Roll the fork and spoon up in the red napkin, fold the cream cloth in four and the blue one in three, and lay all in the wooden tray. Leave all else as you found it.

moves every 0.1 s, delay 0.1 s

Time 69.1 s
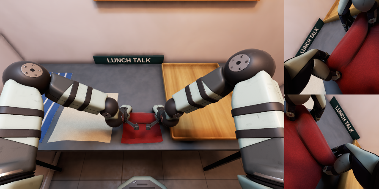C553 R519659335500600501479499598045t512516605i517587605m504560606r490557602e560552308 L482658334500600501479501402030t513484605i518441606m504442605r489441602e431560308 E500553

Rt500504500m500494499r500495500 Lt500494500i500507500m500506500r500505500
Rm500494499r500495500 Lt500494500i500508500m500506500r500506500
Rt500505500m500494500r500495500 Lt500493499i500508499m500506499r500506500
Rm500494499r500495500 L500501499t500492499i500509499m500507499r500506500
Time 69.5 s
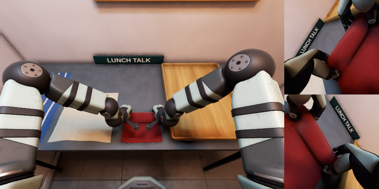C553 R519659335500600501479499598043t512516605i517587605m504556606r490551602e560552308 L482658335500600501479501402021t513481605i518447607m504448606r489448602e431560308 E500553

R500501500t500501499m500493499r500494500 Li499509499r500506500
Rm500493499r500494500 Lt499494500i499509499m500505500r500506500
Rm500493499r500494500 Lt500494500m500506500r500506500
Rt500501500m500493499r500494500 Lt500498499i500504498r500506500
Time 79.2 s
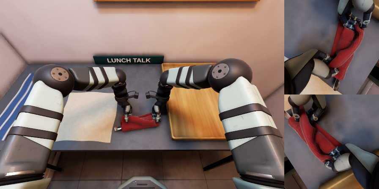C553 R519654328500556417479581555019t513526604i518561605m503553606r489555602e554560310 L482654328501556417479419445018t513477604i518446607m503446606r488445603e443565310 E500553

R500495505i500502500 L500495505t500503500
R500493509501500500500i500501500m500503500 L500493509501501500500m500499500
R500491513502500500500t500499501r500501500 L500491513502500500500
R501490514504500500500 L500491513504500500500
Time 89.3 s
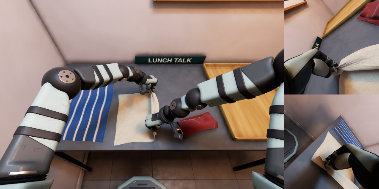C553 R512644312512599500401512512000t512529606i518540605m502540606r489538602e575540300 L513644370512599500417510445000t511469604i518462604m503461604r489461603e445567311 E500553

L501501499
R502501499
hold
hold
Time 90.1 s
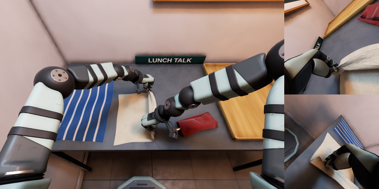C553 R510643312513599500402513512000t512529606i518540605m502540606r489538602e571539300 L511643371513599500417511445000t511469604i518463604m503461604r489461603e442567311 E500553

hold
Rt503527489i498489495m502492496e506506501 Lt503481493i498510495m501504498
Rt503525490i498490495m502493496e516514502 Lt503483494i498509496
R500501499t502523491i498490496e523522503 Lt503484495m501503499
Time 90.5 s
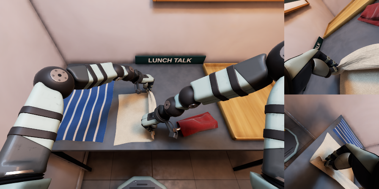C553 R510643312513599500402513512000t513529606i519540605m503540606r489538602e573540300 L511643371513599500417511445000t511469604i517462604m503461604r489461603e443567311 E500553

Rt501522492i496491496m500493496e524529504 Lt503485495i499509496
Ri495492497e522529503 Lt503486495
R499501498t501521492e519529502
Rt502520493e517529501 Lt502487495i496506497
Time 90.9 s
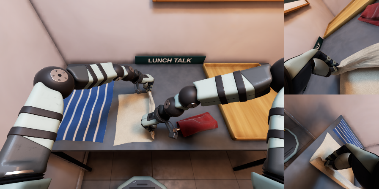C553 R510643312513599500402513512000t512530606i518541605m503540606r489538602e582550302 L510643371513599500417511445000t512469604i520463604m503460605r489461603e442567311 E500553

Re514532501 Li496506497
Re513530500
R497501498499500499500t502520493e505526502 L497501499500500499500
R482502495500500495500e478509512 L481502497500499494500
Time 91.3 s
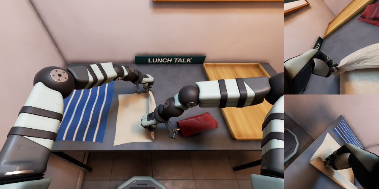C553 R510643312514599500402513512000t512530606i518540605m503540606r489538602e588563302 L510643371513599500417511445000t511469604i518462604m503460605r489461603e442567311 E500553

R465503492500499490500i499492497m501494497 L462503495500498489500
R452504490500498487500 L448505494499498485500t503488496
R449505489500498486500 L444506493500499484500
R454508490500498486500 L449509493500499483500
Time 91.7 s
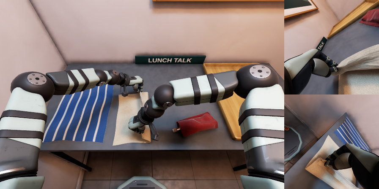C553 R496644309527596500404527510000t512530606i517541605m503541607r489538602e571563308 L496644369529596500421524443000t511469604i518463604m503461605r489461603e428569308 E500553

R459512491500499485500 L456511495500499482500
R466516494500500485500e429506493 L464516497500499482500
R471520496500500484500 L469520498500500482500
R475522498500499485500 L474522499500500483500
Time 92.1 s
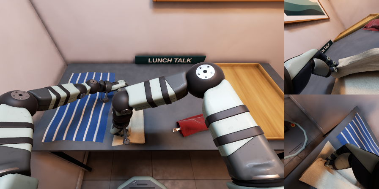C553 R481649307547588500412547509000t512530606i517541605m503541607r489538602e540562309 L479649368552585500430543442000t511470604i518463604m503461605r489461603e412581302 E500553

R479521498501499486500e444518479 L478521499500500484500
R487514498501500491500 L487514498501500490500
R496506498 L496506498
hold
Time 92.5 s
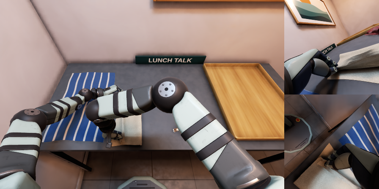C553 R474656306561579500421561509000t512530606i517541605m503541607r489538602e519568302 L472656367567574500439555443000t511470604i518463604m503461605r489461603e412598297 E500553

hold
hold
hold
R501500500t502519494i499492497r500501500
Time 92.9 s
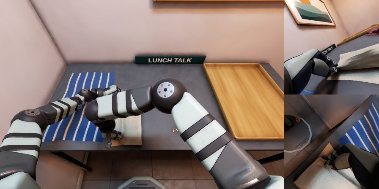C553 R473656306561579501421561509000t512530606i517541605m503541607r489538602e518568302 L472656367567574500439555443000t511470604i518463604m503461605r489461603e412599297 E500553

Rt502512496i500498499m500500498r499506500e503504502 L501499500t502493498i499499500m500497500r500495500
R501499500t501498498i500510501m500513500r499514501 L501498500t502504500i500485503m500487501r500489501
R501499500t501489499i500517501m501517499r500519500 L500498500t502511500i501478502m500481500r500480500
R501498500t501486499i500520499m501514499r501513500 L501498499t502512500i500477501m500486500r500486500
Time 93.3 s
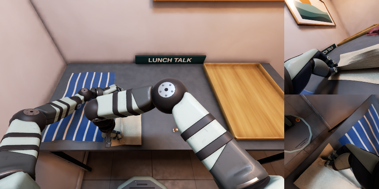C553 R473655306561579500421561509003t512530605i517544606m503548606r488547603e518568302 L472655367567575501439555443004t512471604i518457606m503453605r489454603e411598297 E500553

R500499499t500489500i500513499m501510499r501509499 L500498498i500486499m500490500r501492499
R496497499500500503500t500495500i500507499r501506500 L497496499500500503500t500504500i499494499r501494499
R492496499500500506500t500499500i500502500r500504500 L492495500500500506500
R489494500500500508500 L488494500500500509500r500497500
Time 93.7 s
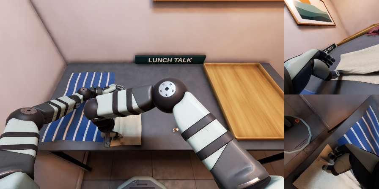C553 R472653306559581500420559509030t513518604i517561606m504560605r490560602e518568302 L471653368565576501438553443030t513482604i518439606m503440605r490441602e410596297 E500553

R488494499500500510500 L488494499500500512500
R492492500500500513500 L492491499500500515500
R496491499500500516500 L497489499500500518500
R501490499500500518500 L501488499500500519500
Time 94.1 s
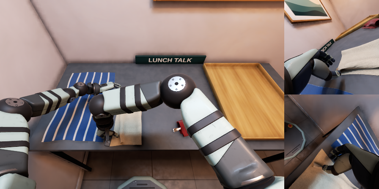C553 R467651307546589501411546508030t513518604i517561605m504561605r489561602e524567305 L466651368550587500429541443030t513482604i517439605m503440606r490439602e407585298 E500553

R502490499499500518500 L503489499500500519500e505464505
R503490499499500517500e542508511 L502490499500500519500
R503490499500501517500e540510508 L503489499499500519500
R505491499500502517500e539514506 L503490496499499519500
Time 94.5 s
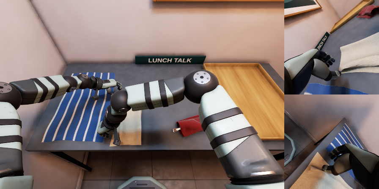C553 R467647306522598500403522508030t513518604i517561605m504561605r489561602e540569310 L465647367525597500421520442030t513482604i517439605m503440606r490439602e409570300 E500553

R507491500500505515500 L504490491499498518500
R511494500499510511500 L504493481498495515500
R515497500498515507500 L505496472497493510500
R517500501497517503500 L505500467496491505500
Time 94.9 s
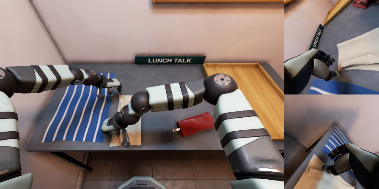C553 R469644307503600498402503519030t513518604i517561605m504561605r489561602e555574311 L465644362501600498422500438030t513482604i517439605m503440606r490439602e414557301 E500553

R518502501497518499500 L505502466496490502500
R518503501497519498500 L505502465497490501500
R518503501497519498500 L505502465497491501500
R518503501497518498500 L506502465496491501500
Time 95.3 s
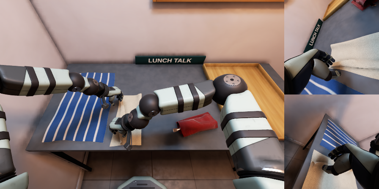C553 R477644307502600493410504544030t513518604i517561605m504561605r489561602e561574311 L467644348498600494431494428030t513482604i517439605m503440606r490439602e412551298 E500553

R519503501497518498500e505499500 L506502465496490501500
R519503501497518498500e504498500 L506503465496490501500
R518503501496518498500e502496501 L505502465496490501500
R517502501497518497500e499496500 L505502465497491500500
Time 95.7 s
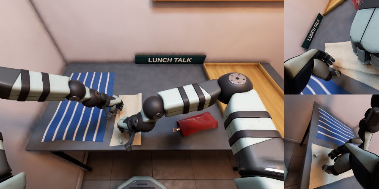C553 R484645308502599488425509565030t513518604i517561605m504561605r489561602e563573311 L470645333498599488442489420030t513482604i517439605m503440606r490439602e410547295 E500553

R518503501497519497500e499497500 L505503465497491500500e503498500
R518503501497519498500 L505503465496490501500e506497501
R519503501497519498500 L506503465496490501500
R518501501497518498500 L507501466497491501500
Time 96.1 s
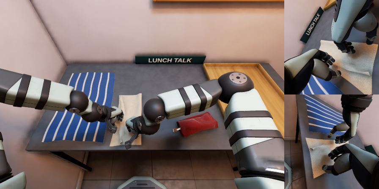C553 R492646309501599483445515582030t513518604i517561605m504561605r489561602e564571311 L471646319499599483454484413030t513482604i517439605m503440606r490439602e412546295 E500553

R517503500497517498500e496491500 L505503467497492501500
R511502500498510499500e497492500 L503502480498494501500
L501501492
hold
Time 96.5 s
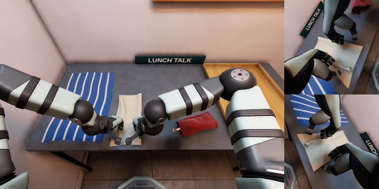C553 R497646309499598480462519591030t513518604i517561605m504561605r489561602e563568311 L473646309500598480463481409030t513482604i517439605m503440606r490439602e417543298 E500553

R500501499500500500500
hold
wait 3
L501500499
L502500499
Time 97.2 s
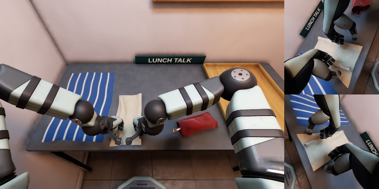C553 R497646309499598479462519591030t513518604i517561605m504561605r489561602e563568311 L473646309500598480463481409030t513482604i517439605m503440606r490439602e418543298 E500553

hold
L501501499
L501501499
hold
R500506496502500500500t500497500i500503500m500503500r500503500e495496500 L501506495502500500500t500503500i500497500m500497500r500497500
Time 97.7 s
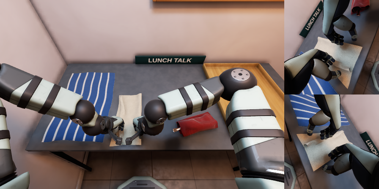C553 R497646309499598479462519591030t513518604i517561605m504561605r489561602e563568311 L474646309500598480463481409030t513482604i517439605m503440606r490439602e419543298 E500553

R501516488506500499500t500494500i500506500m500506500r500507500e482496501 L503516488506500500500t500506500i500494500m500493500r500494500
R501523485509500500500t500492500i500507500m500507500r500508500e473504503 L504523484509500500500t500507500i500493500m500492500r500492500
R501525489510500500500e473510502 L503524488510500500500
R501523494510500500500t500497500e471507500 L501523493510500500500t500503500r500497500
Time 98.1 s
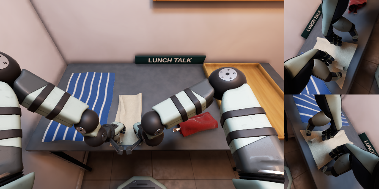C553 R497653305500599488462511592042t513512604i517567605m504567605r489568603e557568311 L475653305500599488463489408042t513488604i517433605m503433606r490432602e423548302 E500553

R501521497510500500500e470506499 L500521496509500500500
R499516498507500500500 L499516498507500500500
R500509498504500500500 L499509499
R501505498
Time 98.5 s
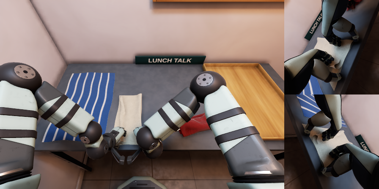C553 R497660306500600500462499593045t513510604i517568605m504568605r489569602e546571311 L475660305500600500463501407045t512490604i517433605m503432605r490431602e425560307 E500553

L500505499i500499500
Rm500501501
Ri501501500 Li501498500
Rt500504500i501497500m500498500r500497500 Lt500496500i500503500m500503501r500503500
Rt500505500i500495500m500495500r500495500 Lt500495500i500505500m500504500r500505500
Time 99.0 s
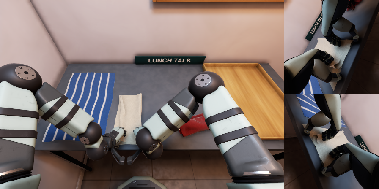C553 R497660306499600501462499592045t513510604i518568605m504568605r489569602e544571311 L475660305500600501463501407045t512490604i517432605m503432605r490431602e425561307 E500553

Ri500495500r500495500 L500505499m500505500r500505500
Rt500505500i500495500m500496500r500495500 Lt500495500i500505500r500505500
Rt500505500i500495500m500496500r500494500 Li500505500m500504501r500505500
Ri500495500m500496500r500494500 Lt500495500m500504501r500505500
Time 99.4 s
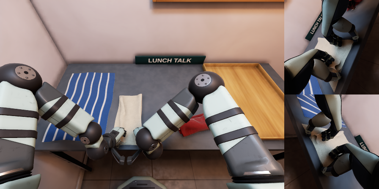C553 R497660306499600501462499592039t512512604i518564605m504564605r489563603e545571311 L475660305500600501463501407039t512487605i517436605m503436605r490437602e425561307 E500553

Rt500505500i500495500m500496500r500494500 Li500505500m500504500r500505500
Ri500495500m500496500r500494500 Lt500495500i500505500m500505500r500505500
Rt500505500i500495500m500496500r500494500 Lr500505500
Rt500506500i500494500m500496501r500494500 Lt501495500i500505500m500504500r500505500
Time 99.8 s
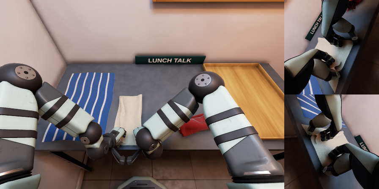C553 R497660306499600501462498592034t512514605i518562606m504559605r489555603e545571311 L475660305500600501463501407032t512484605i517440605m503440605r490443602e425561307 E500553

Rm500496501r500494500 Lt501494500i500505500m500504500r500505500
Rt501506500i499499500m500495500r500494500 Li500505500m500504500r500505500
Rt501506500m500495500r500494499 Lt500494500i500505500m500504500r500505500
Rt500506500m500495500r500494499 L498505498499500501500t500494500i500501500m500505500r500505500
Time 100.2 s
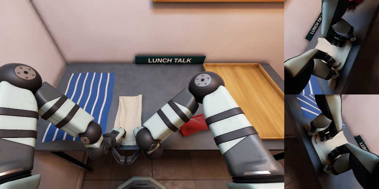C553 R497660306499600501462498592026t512518605i518560606m504555605r489548603e545571311 L475659305501600501463501407024t513480605i518443606m503443605r490449602e425561307 E500553

Rt500507500m500495500r500494500 Lt500494500r500505500
Rt500507500m499500500r500495500 Lt500494500m500505500r500505500
Rt500508500r500495500 Lt500493499m500505500r500505500
Rt500508500 Lt500493499m500505500r500505500
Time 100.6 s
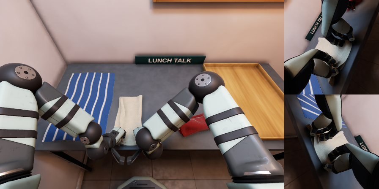C553 R497660305499600501462499592021t512523605i517560606m504553606r489541602e545571312 L475659305500600501463501407017t513475605i518443605m503447605r490455602e425561307 E500553

Rt500509499 Lt500493499m500501500r500506500
Rt500510499 Lm500499500
Rt500511499 Lt500496500
R501506501t500510499 Lt500496500
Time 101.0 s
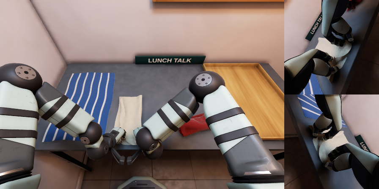C553 R497659305499600500462500592017t512527606i517560606m503554606r489538602e545571312 L475660305500600501463501407010t513468604i518444605m503448605r490462603e425561307 E500553

Rt500511499 Lt500496500
Rt500511499 Lt500495500
Rt500510497i500496499m500497499r500511500 Lt500495500
Rt502517494i500489498m501493498r500510500 Lt500494499
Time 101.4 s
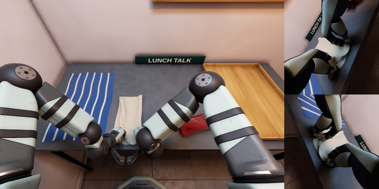C553 R497660305499600500462499592009t512535606i517560606m503554605r489539602e545571312 L475660305500600501463501407007t513465605i518443605m503447605r490462602e425561307 E500553

Rt503523490i500485496m501491497 Lt500494498i500503500m500501500r500489500
Rt503522490i500485496 Lt501486494i500508498m500504499
Lt502479490i499512497m500506498
Lt502479489i499512496m500507498
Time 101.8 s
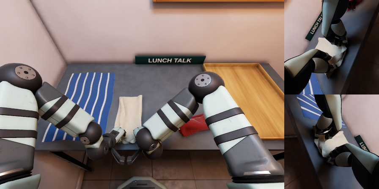C553 R497660306499600501462498592000t514541604i518556605m504551605r489548602e545571311 L475660305500600501463501407001t513460604i518445605m503448605r490453602e425561307 E500553

Rr500499500 L499505498
hold
L499505499
R501505499
hold
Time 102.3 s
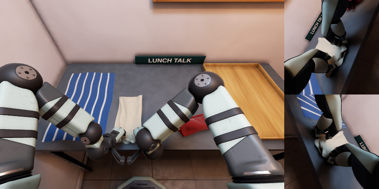C553 R497660306499600502462498592000t514541604i518556605m504551605r489547602e544571311 L475660305500600501463501407000t513459603i518446605m503449605r490452602e425561307 E500553

R502505499
R502505500 L499505500
hold
hold
hold
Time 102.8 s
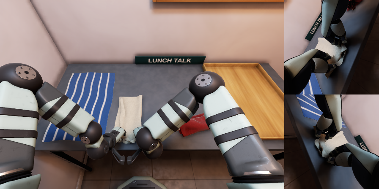C553 R497660306499600501462498592000t514541604i518555605m504551605r489547602e545571312 L475660305500600501463501407000t513459603i518446604m503449604r490452602e425561307 E500553

R502505500 L499505500
hold
L499505501
R502505501
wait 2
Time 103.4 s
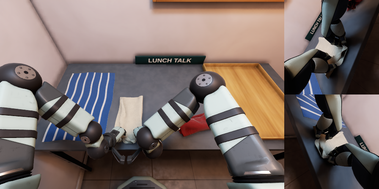C553 R497660306499600501462498592000t513544603i519555605m504547603r489547602e545571312 L475660306500600501463501407000t513459603i518446604m503449604r490451602e425561307 E500553

Rm500497499 L498505501
hold
R502505501
L499505501
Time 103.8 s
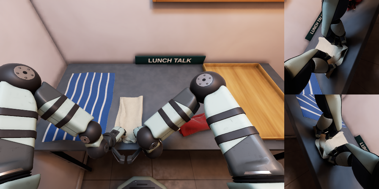C553 R497660306499600501462498592000t513544603i519555605m504546603r489547602e546571312 L475660306500600501463501407000t513459603i518446604m503449604r490451602e424561307 E500553

hold
hold
R502500500497501499500 L499500500497500500500
R502491500492501499500 L499491500493500500500
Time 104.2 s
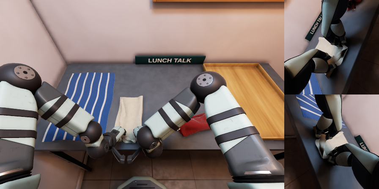C553 R497660307499600501462499592000t513544603i519555605m504546603r489547602e546571312 L475660306500600501463501407000t513459603i518446604m503449604r490451602e425561307 E500553

R501481499489500499500i498487496 L500481500489500500500
R501474498487500500500 L501474498487500500500
R500473497486500500500 L501473497486500500500
R500474500485500500500 L500475500485500500500
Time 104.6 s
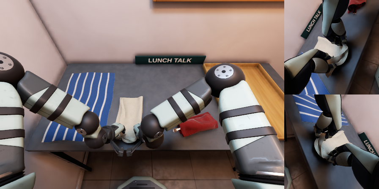C553 R497651305500599485463514592000t512545603i518555605m504546603r489547602e553564311 L475651305500599485463486408000t513459603i517446604m503449605r490451602e423550303 E500553

R499480501487499500500e521489496 L500481501487500500500
R500490501492499500500e513497498 L500490501493500500500t502482491
Re504500499
L500500499
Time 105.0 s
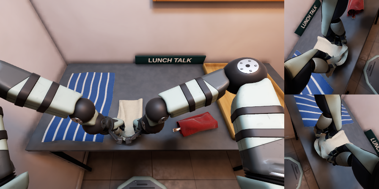C553 R497644305500595470462527588000t512545603i518555605m504546603r489547602e562559309 L475644305500596471463473411000t513459603i517446604m503449605r490451602e420540297 E500553

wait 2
R500501499
hold
L500502499
hold
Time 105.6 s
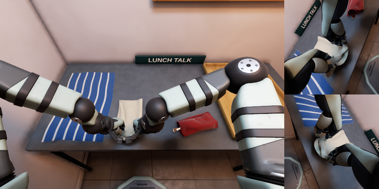C553 R497644305500596470462527588000t512545603i518555605m504546603r489547602e562558309 L475644304500596471463473411000t513459603i517446604m503449605r490451602e420540297 E500553

hold
hold
R501502515498500500500t503516492i499488496 L500502515498500500500t502483491i500510497
R501502531496501500500t503514493i500489497 L501502532495500500500t501486493i500509498m501505498e495507502
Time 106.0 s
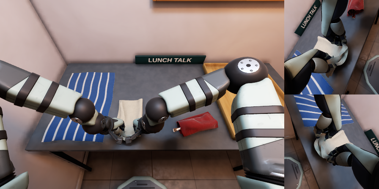C553 R497644305500595470462528588000t512545603i518555605m504546603r489547602e562558309 L475644305500596471463473411000t513459603i517446604m503449605r490451602e420540297 E500553

R502502542494501500500t502512495i500490498m500499500 L501503544494500500500t501487494i500508498m501504498
R502503545494500500500t502511495e505509501 L501503546494500500500t501488494i500507498
R501502545494500500500i499491498r500499500 L501502546494501500500t501489495
R501502544494500500500 L501502546494501500500
